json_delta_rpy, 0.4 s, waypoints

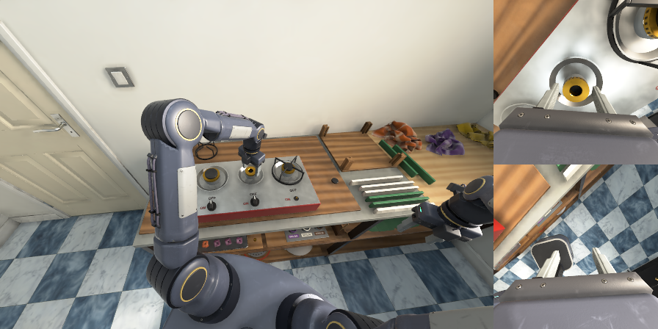R 384 -409 1024, 0 0 -100, -17 -99 0, 64. L 513 166 962, 0 0 -100, -39 -92 0, 64. Base. Head 19 48. Camera 47 25 1546, 63 22 -75, 33 -95 0

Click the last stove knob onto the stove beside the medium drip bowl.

{"right": {"position": {"x": -0.1, "y": -0.1, "z": 0.0}}, "left": {"position": {"x": 1.5, "y": 34.0, "z": 23.0}, "rotation": {"roll": -0.1, "pitch": -0.1, "yaw": 0.0}}, "head": {"pan": -0.1, "tilt": 0.0}}
